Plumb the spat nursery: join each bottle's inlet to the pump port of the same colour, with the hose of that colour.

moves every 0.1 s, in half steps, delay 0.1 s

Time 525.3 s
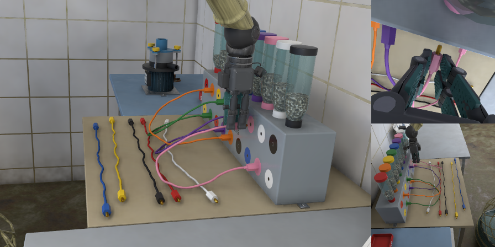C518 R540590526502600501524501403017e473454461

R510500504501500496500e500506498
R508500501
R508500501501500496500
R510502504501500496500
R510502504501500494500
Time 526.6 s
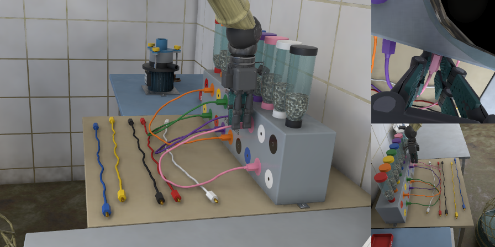C518 R542590527505600502524500403017e473455462

hold
R513498504
R517498505
R517498505
R517498505
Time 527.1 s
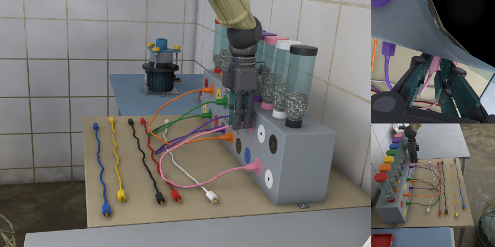C518 R543590527505600502524500403017e474455463

hold
hold
R508500503
R500500500
hold
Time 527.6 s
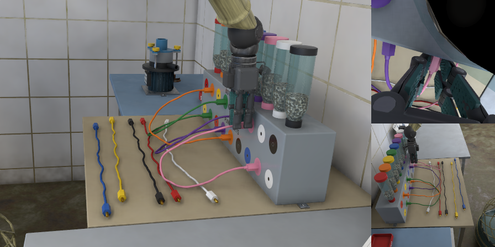C518 R543590527505600502524500403017e474455463

hold
R500498502
R498498502500500500510
R498498502500500500508
hold
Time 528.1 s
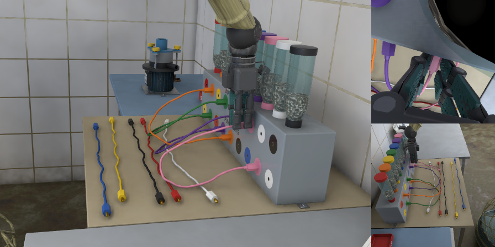C518 R543590527506600502524500403022e473454463

hold
R498500500
R488500498
R479500494
R477500494e494490487
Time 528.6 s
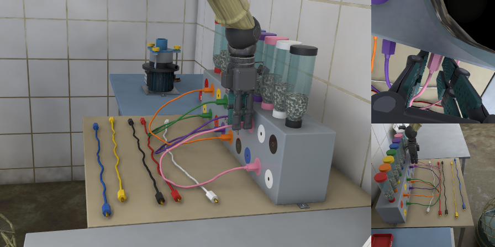C518 R542590527506600502524500403025e473454462

R480500497e496494489
R488500498e499498496
Re499500496
hold
hold
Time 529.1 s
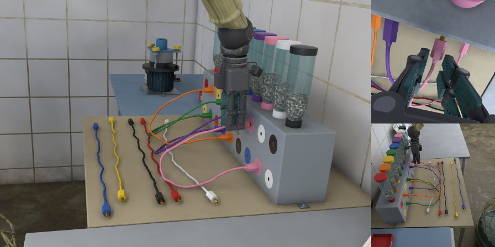C518 R538590526507600502524500403025e472452460

R500500502500500500475
R500500502
hold
hold
hold
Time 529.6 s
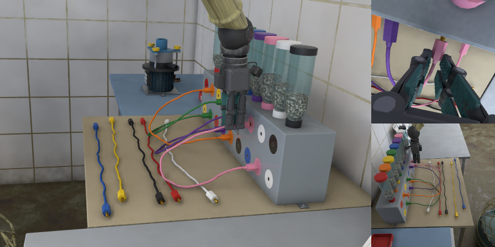C518 R538590526506600502524500403017e472452460

hold
R506498501499498504500
R512496502499498508500
R519496505499500508500
R523496506499500504500
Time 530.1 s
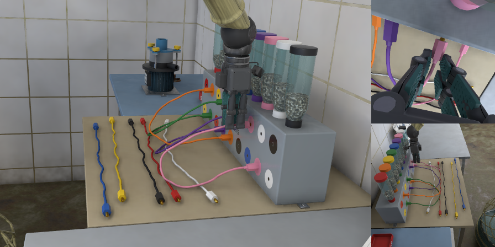C518 R538590526503600501525501403017e473454460

R529498507
R533500507
hold
R527498506
R523498506
